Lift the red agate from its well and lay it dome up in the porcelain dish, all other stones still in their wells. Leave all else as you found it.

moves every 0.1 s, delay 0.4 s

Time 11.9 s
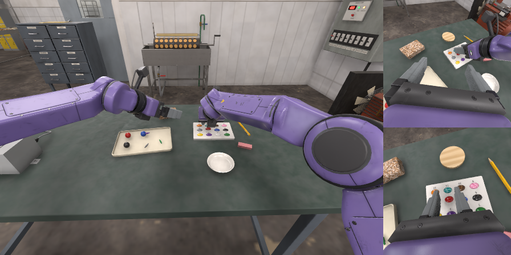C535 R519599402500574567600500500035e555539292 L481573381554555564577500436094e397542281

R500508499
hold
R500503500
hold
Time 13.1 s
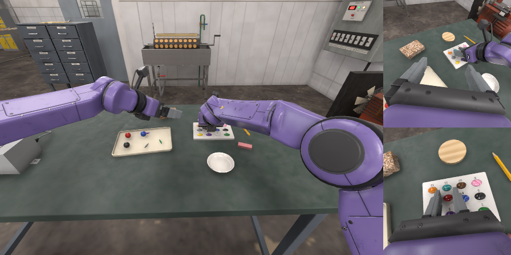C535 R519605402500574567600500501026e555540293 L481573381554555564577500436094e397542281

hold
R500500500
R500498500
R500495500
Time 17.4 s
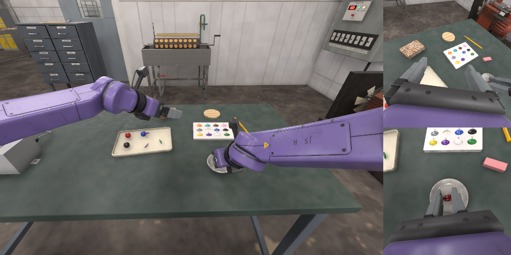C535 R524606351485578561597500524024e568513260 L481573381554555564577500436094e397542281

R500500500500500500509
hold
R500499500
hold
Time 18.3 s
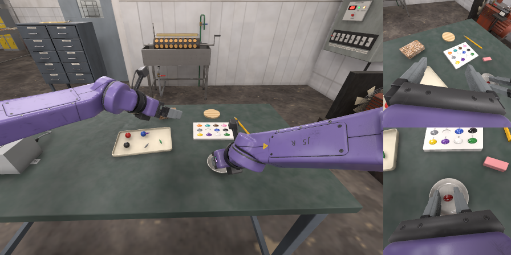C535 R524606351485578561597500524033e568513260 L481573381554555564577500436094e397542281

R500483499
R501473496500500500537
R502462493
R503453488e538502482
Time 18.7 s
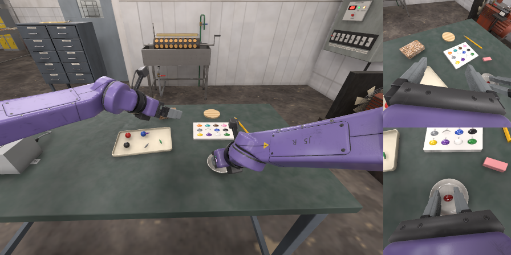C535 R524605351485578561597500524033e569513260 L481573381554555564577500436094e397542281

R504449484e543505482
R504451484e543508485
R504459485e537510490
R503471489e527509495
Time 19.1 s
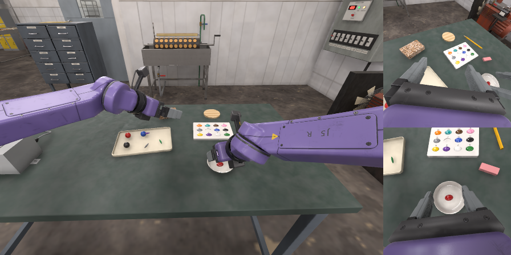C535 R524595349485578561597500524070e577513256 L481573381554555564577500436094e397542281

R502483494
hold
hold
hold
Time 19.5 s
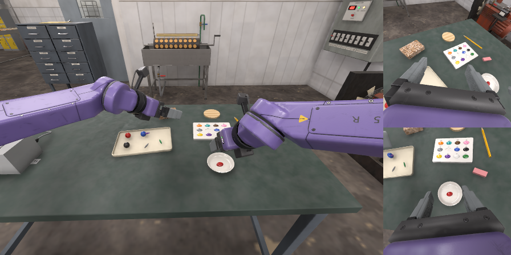C535 R525582345485578561597500524070e589515252 L481573381554555564577500436094e397542281

hold
hold
hold
hold
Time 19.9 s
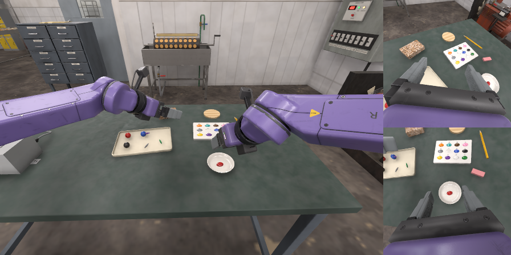C535 R526580344485578561597500524070e591516252 L481573381554555564577500436094e397542281

hold
hold
hold
hold
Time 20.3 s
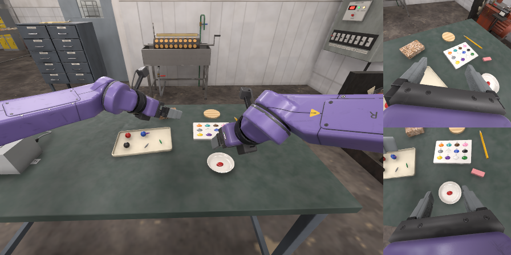C535 R526580344485578561597500524070e591516252 L481573381554555564577500436094e397542281

hold
hold
hold
hold
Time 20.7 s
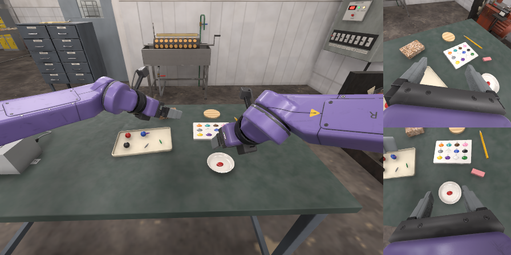C535 R526580344485578561597500524070e591516252 L481573381554555564577500436094e397542281

done
